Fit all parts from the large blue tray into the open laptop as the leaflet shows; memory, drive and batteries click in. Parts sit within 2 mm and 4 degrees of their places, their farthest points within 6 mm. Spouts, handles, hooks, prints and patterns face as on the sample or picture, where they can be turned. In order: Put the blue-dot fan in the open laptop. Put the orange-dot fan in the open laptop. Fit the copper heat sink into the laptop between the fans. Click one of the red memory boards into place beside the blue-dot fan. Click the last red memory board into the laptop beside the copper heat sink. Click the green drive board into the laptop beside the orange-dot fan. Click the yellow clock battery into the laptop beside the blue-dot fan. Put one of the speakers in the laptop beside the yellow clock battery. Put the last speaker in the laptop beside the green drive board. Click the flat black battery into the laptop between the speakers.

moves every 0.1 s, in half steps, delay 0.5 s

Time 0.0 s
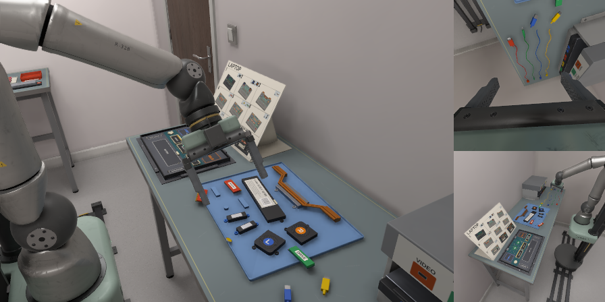C529 R499595379538578450591479536110e400513378

hold
B500505500
B500516500
B500531500
B499544500
B499552500
B500555500
B500553500
B499545500
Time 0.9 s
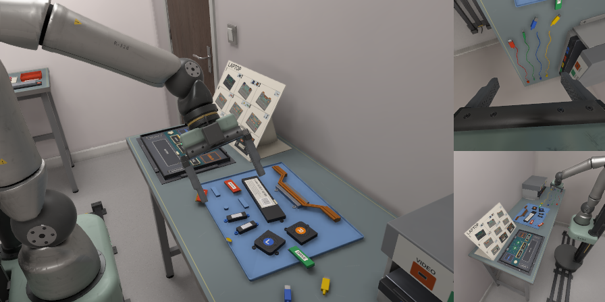C529 R497595383538578450591479536110e399513380

B499534500
B500520500
hold
hold
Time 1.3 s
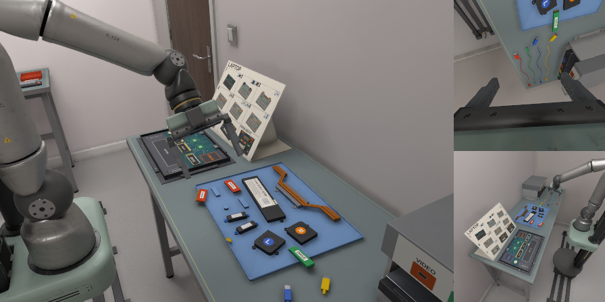C529 R487595404538578450591479536110e389513400

hold
hold
hold
hold
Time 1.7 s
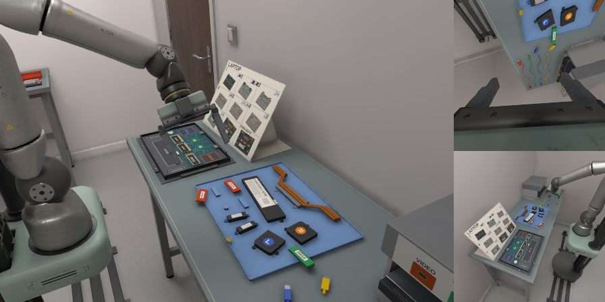C529 R481595416538578450591479536110e382513415

R521530499518504500460
R542560498539508501500
R551572494557516501500
R548572495570528500500
R559580494566544498500
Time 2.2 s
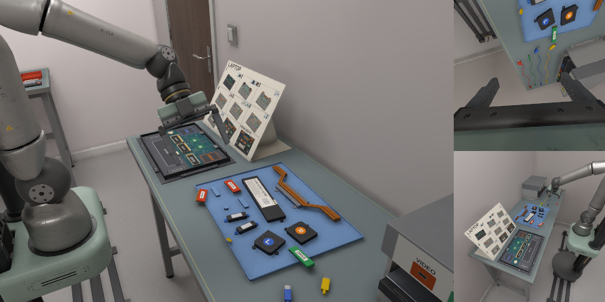C529 R482595415538578450591479536110e382513414

R569592494557558495500
R571600495546566497500
R572602493543568500500
R569604494548562507500
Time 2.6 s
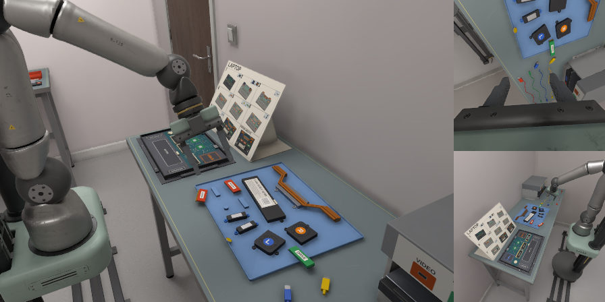C529 R490608415534591475594470518070e393513416

R565600493552554515500
R553588494544536513500
R537574499531516509500
R518542502516504504500
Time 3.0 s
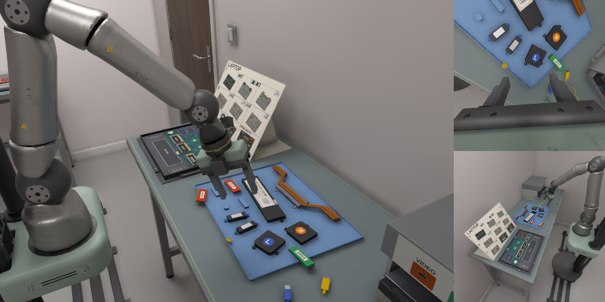C529 R505629413531595499588471463070e419519418

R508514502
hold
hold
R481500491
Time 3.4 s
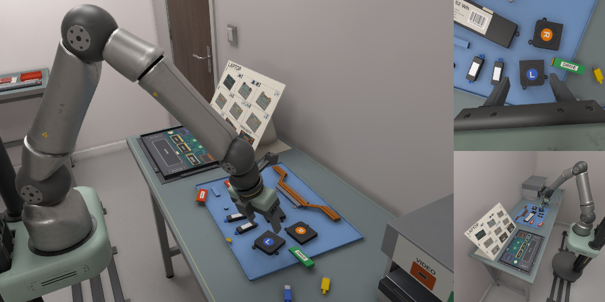C529 R518650411526594521571496429070e442531407

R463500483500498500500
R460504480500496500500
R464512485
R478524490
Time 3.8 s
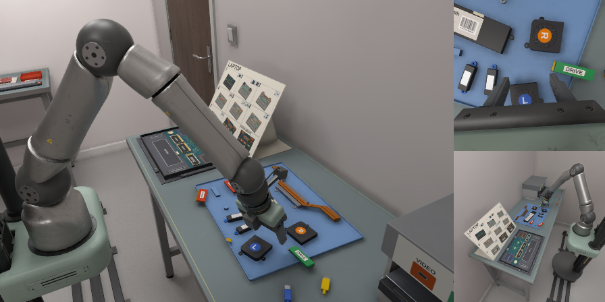C529 R520653412526593525570500429070e443533406

R493530496
R500526500
R500516500
hold
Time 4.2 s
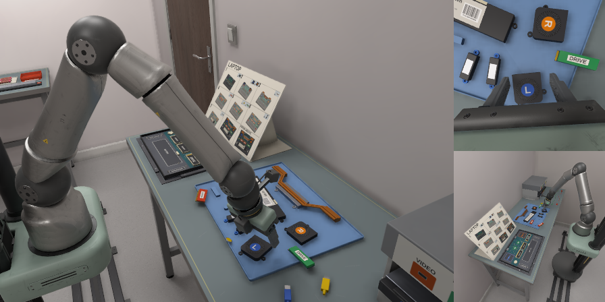C529 R513654409525593525571500430070e440531403

hold
R500500500500498500481
hold
hold
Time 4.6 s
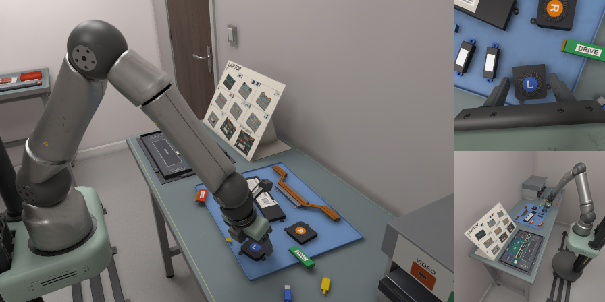C529 R511659408525593525571500430070e442532400

hold
hold
R500500500500500500492
hold
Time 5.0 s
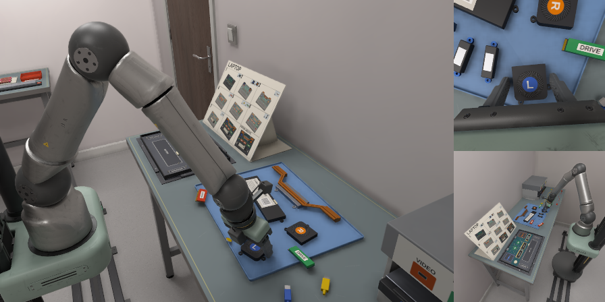C529 R511660408525593525572500431070e442533400

hold
R499482504
R497462512
R487448538
R476444564500502500500
R467450587
R463462602502504500500
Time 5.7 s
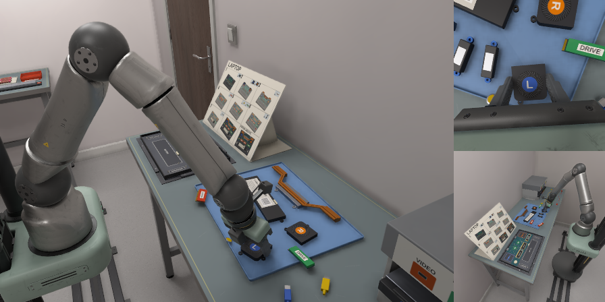C529 R511659408525593526572500431057e441532400

R462470608502506500500
R459474611500506502500
R459480611500506502500
R459484611500506500500
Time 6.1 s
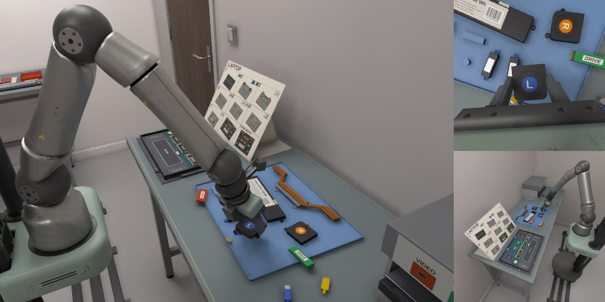C529 R507648418526593525571499430057e434526407

R459486611500508500500
R459488611500508500500
R461492612500508500500
R458492613502510500500
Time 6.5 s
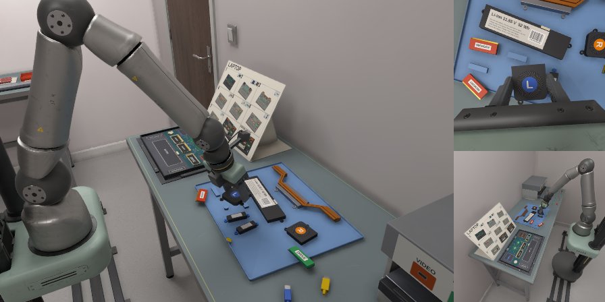C529 R497641446526594524568500427057e422520421

R458494615502510500500
R458496613500508500500
R458498613500508500500
R456498613500508500500
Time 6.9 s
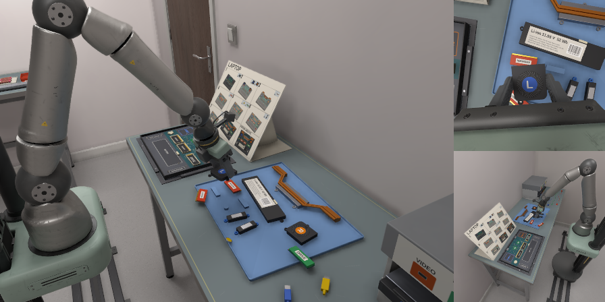C529 R489639471528594522564500423057e415519432

R458500613500508500500e466522574
R458502613502508500500e465526576
R458504615502508499500e469530571
R458506613500508498500e471534569
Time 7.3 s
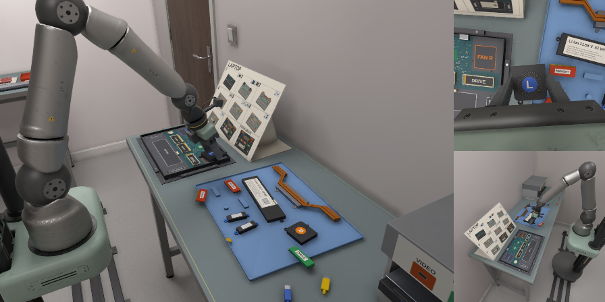C529 R481638493529594521559500419057e411520441

R458508613500508500500
R459508611500508500500
R457512611500508500500
R459514611502508500500
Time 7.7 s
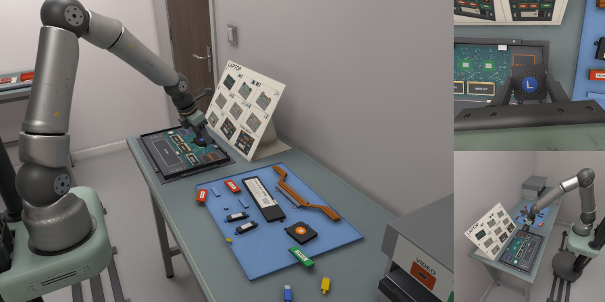C529 R471638522530593519553500415057e403527462

R461520612502506500500
R459524609500504500500
R461530602
R466536589
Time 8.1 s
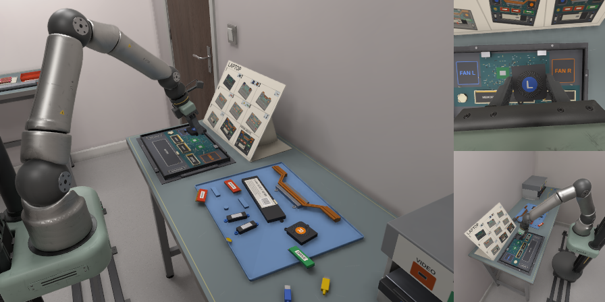C529 R462640547532594516547499412057e397537477

R480540559502502500500
R490538533
R497522514
R500506502
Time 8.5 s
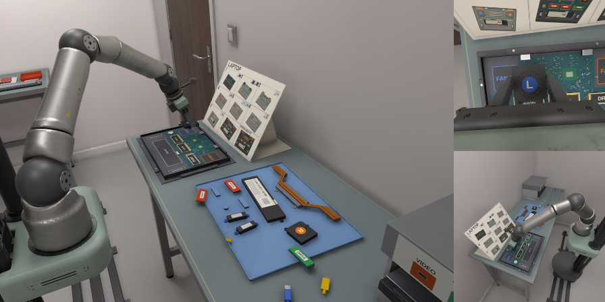C529 R454645569532594515544499410057e395548489

hold
hold
hold
R500500500
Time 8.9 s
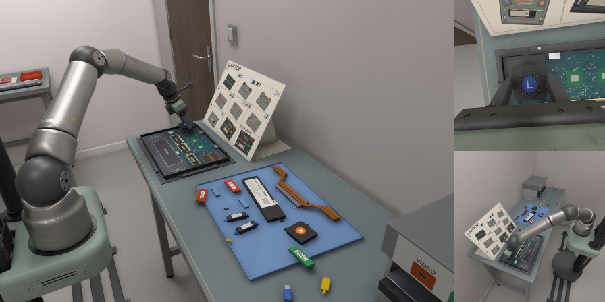C529 R450653581532594515543500410057e394562498

R500506500
R498514501
R496516501
R498512501
R500510500
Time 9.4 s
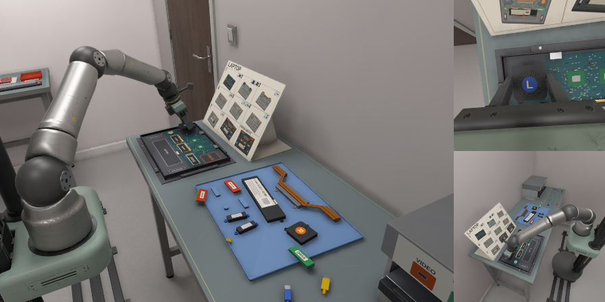C529 R450653581532594515543500410057e394562498

R500510500
R500510500
R500510500
R500506500
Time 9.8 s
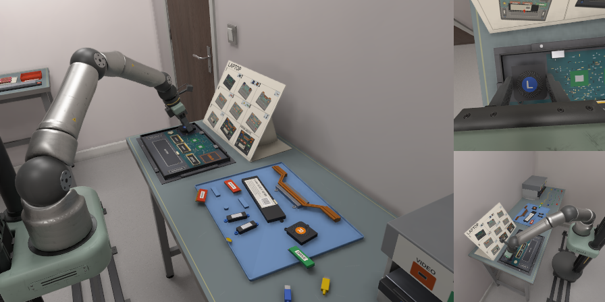C529 R450656581532594515543500410057e394563499

R500504500
hold
hold
R500502500500500500510
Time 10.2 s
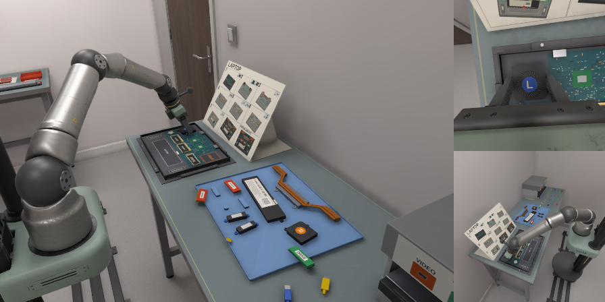C529 R450658581532594515543500410057e394564499

R500500500500500500508
hold
hold
hold
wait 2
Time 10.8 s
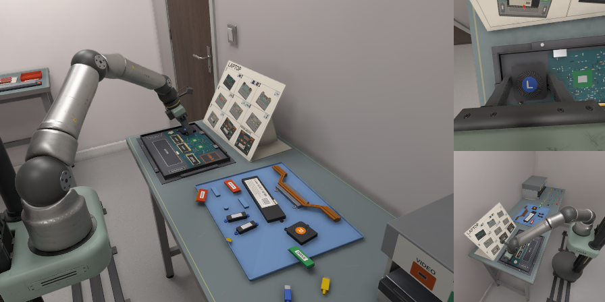C529 R450659581532593515543500410067e394564500

R503482497
R507464487
R522456462
R538454437503502503505
R551460416506508508500
R556470404508512510500
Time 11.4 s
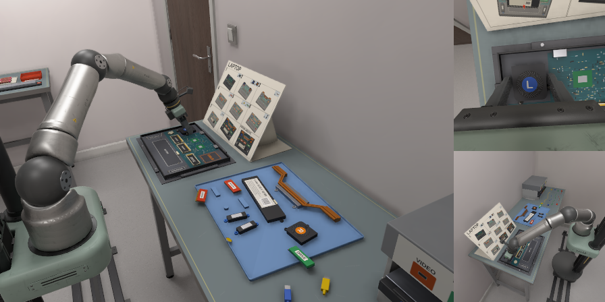C529 R450657581532594515543500410065e394563499

R559478399510516511500
R560482397512520511500
R560486397514524512500
R560490397514528512500
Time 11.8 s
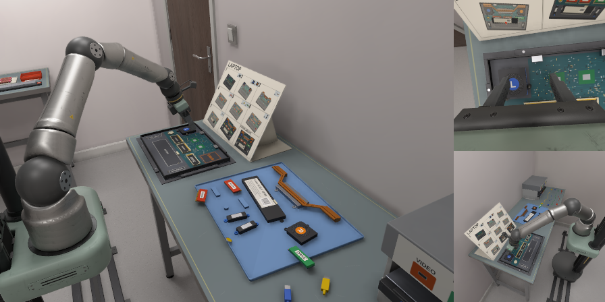C529 R456648571531594517542502409070e396554493

R560492397514530512500e532466444
R560492397512532509500e527472447
R560494395509532506500
R560496395507532504500
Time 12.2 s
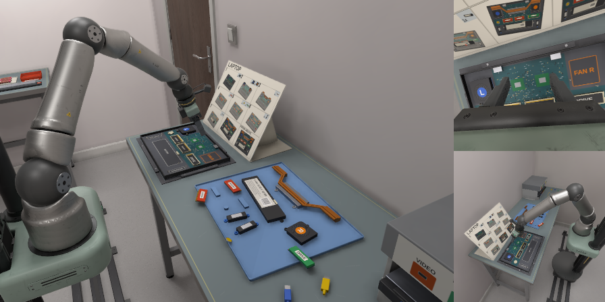C529 R470643545525594522526515405070e406537475

R562498398503532503500
R560498397501532504500
R560500397501532502500
R562500396501534502500
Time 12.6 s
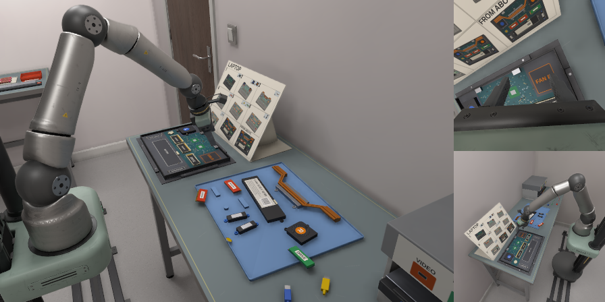C529 R483642521525594525501526403070e413530463

R560500397501534502500
R560502397501534502500
R560504397498532501500
R562506398493534502500
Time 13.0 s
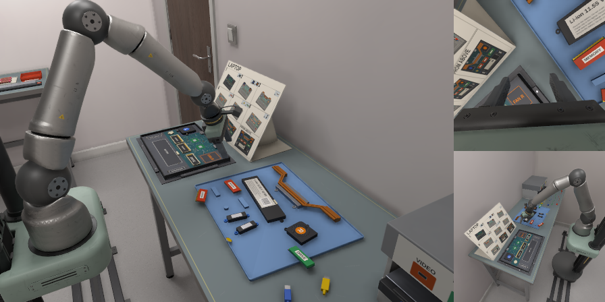C529 R495641501528594521479528406070e417528456

R559506399489536503500
R560508397485536504500
R560510397480534505500
R560512397476532507500
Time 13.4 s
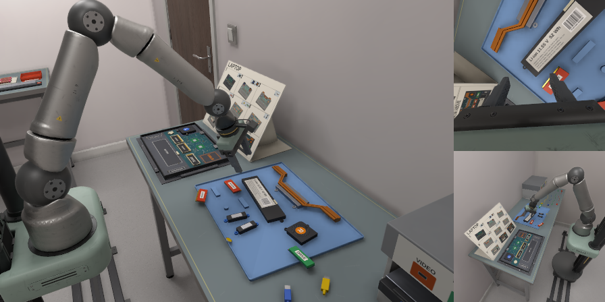C529 R510642474531594513453528416070e424528450

R560514397476530507500
R559518399478524505500e559564527
R558522403481518504500e563560511
R552528412485512503500e562552492
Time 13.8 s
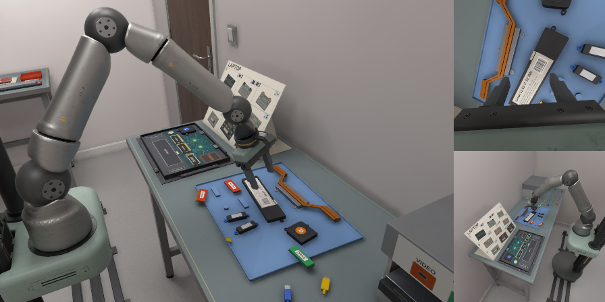C529 R521643454529596498433519428070e430532453

R539534433e549542485
R524534459498502500500
R511520482
R503506495
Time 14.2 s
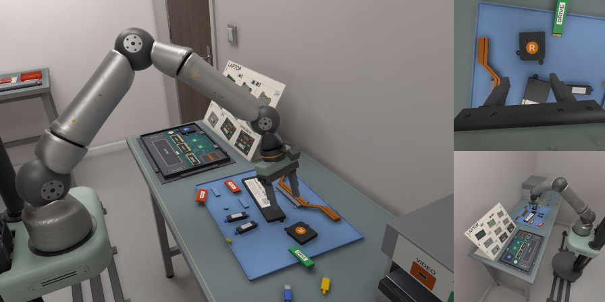C529 R534647431522595476419504442070e442545459

hold
hold
R500518500
R500534502
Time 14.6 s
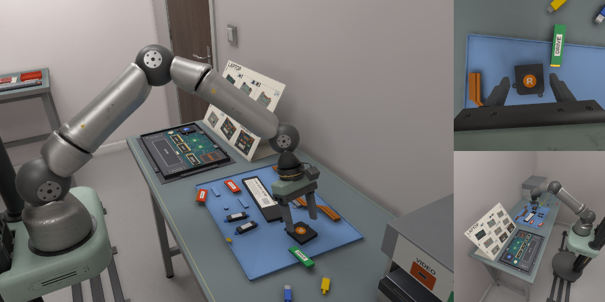C529 R541654418519593470416500446070e454555457

R500532500
R500520500
R500510500
hold
hold
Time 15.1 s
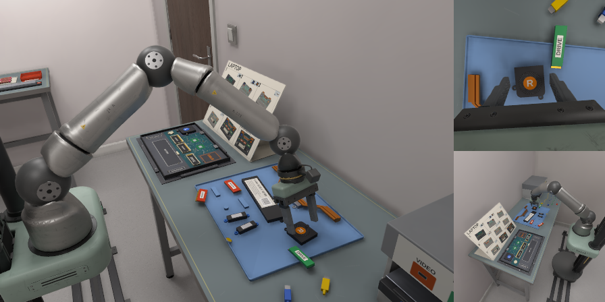C529 R541656417519593470416500446070e455557457

R500500502500500500482
hold
R500500500
hold
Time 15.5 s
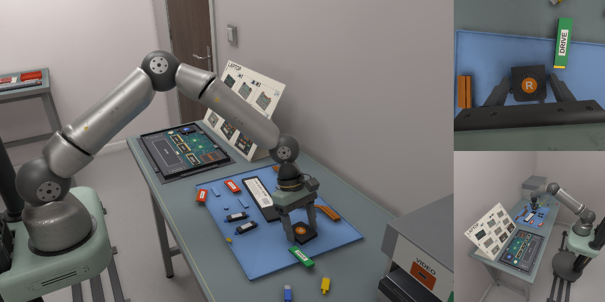C529 R541660417519593470416500446070e456558457

hold
R500500500500500500492
hold
hold
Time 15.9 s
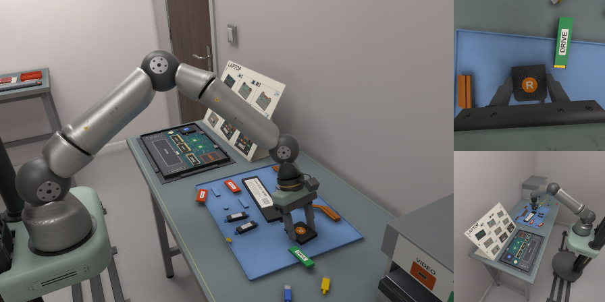C529 R541660418519593470416500446057e456558457

R500482502
R496462507
R481446528500496500500
R467440550498492500500
R454444571498486500500
R446456588500476502500
R440468595500464502500
R440476597500458500500
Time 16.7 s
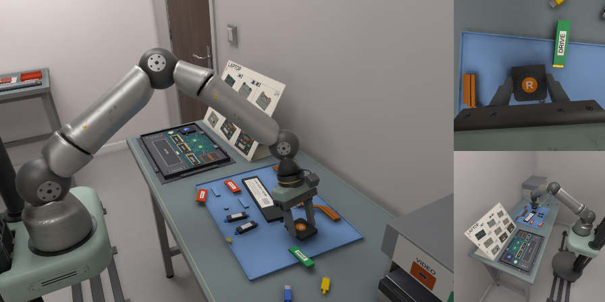C529 R541656418520593470416500445057e454556457

R437482598500454500500
R437486598500452502500
R439492598501452502500
R439494598502454500500
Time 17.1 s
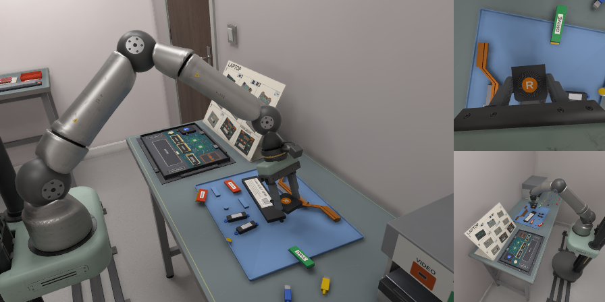C529 R532644434523593472423500436057e440545462

R437496600500454500500
R437500600500452502500
R439506598500452502500
R439508598500454500500
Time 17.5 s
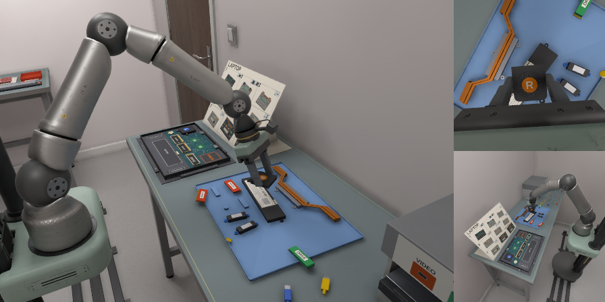C529 R517640459532593483455500411057e422533462

R437510600502454500500
R439514598502454500500
R440522597500456500500
R440528597500462500500
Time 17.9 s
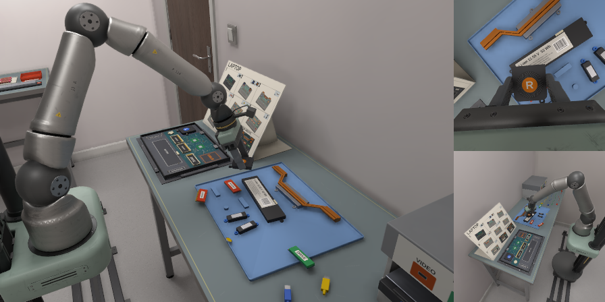C529 R505639478535593494485500401057e415530461

R446536588502474500500
R454544573501484502500
R470546548500492500500
R486540523
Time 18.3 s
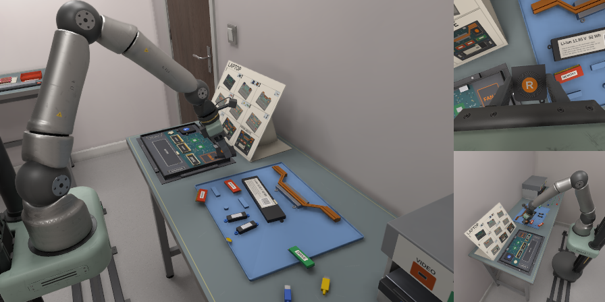C529 R490642503535593509525500403057e411529463

R494524507
hold
hold
hold
